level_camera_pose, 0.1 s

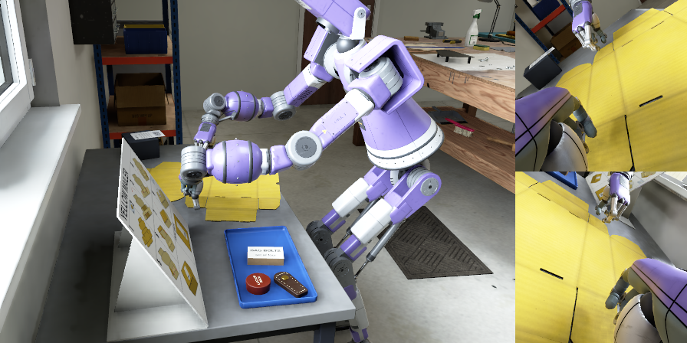R -169 645 1631, -3 99 -12, -27 -12 -96, 28, tips 16 17 107, 16 77 108, 6 44 75, -10 40 66. L -172 646 1294, -3 99 12, 25 12 -96, 28, tips 16 -17 107, 16 -77 107, 6 -43 74, -10 -40 66. Base. Camera 655, 1 39 92, 100 -2 0
R458661658497599488473488404028t500500500i500500500m500500500r500500500 L457661573497599512525512404028t500500500i500500500m500500500r500500500 B500500500

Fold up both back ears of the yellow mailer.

R458663658m499500500 L457663574497599512525512404028
